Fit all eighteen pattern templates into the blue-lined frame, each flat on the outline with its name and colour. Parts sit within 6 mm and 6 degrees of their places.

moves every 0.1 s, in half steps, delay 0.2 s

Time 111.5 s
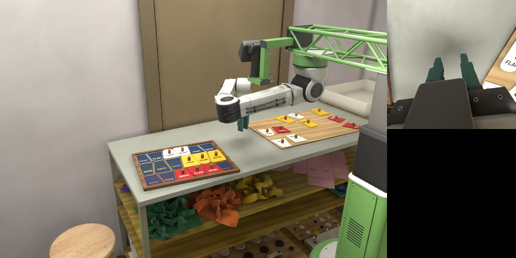C523 R566673654499600500569501572033e535617577

R601500553500504500500
R601498550500504500500
R602498547500504500500
R606500545e529514637
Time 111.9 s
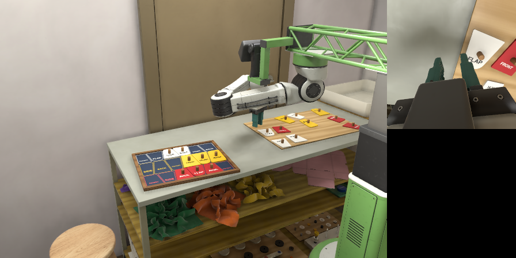C523 R587673666500600500571500570033e532620605

R607500540500504500500e541508637
R607500536e550508630
R608500534502504498500e565510624
R608498532502504498500e572510615
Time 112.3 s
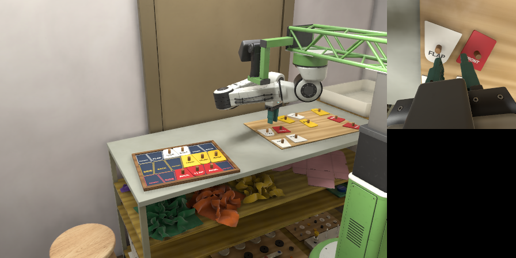C523 R609673675499600500573501568033e538623635

R609498528500504500500e582508611
R611500526500504500500e589506604
R612500521e595502595
R612500519502504500500
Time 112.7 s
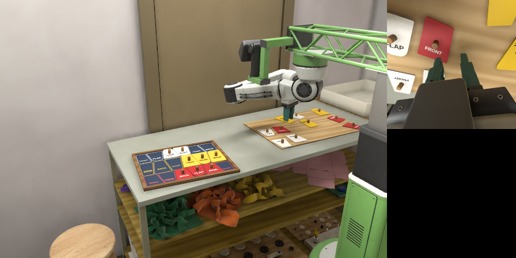C523 R633673682500600500575500566033e554625660

R612500515
R611500512500504498500
R613498509500504498500e603498555
R614498507e606494549
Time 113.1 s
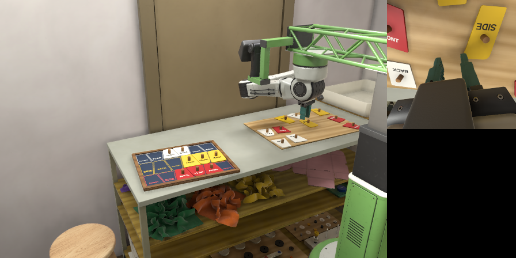C523 R657673686499600500576501564033e576626679

R614498503502504500500e609496540
R613500499e610494532
R613502497500504498500e611492524
R613502495500504498500
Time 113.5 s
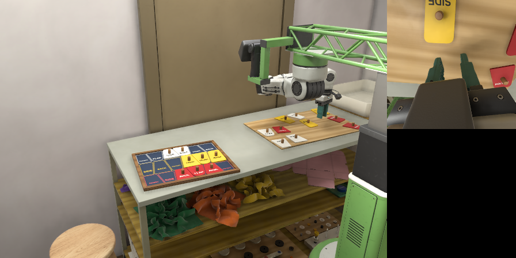C523 R681673688500600500578500562033e600625690

R610506493500504500500
R608512492502504500500
R594518492
R573518491502502498500e570500492
